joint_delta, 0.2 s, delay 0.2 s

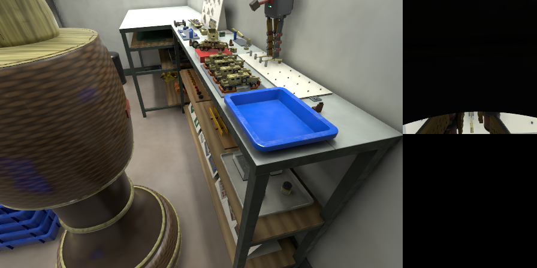R joints -16 36 38 58 -3 39 18, 740 189 823, 14 0 -99, -1 -100 0, 13. Torso joints 222. Base. Camera 303 -500 1052, 16 77 -62, 97 -23 -4

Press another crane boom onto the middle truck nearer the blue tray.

R500501499499499501500487 B500500500
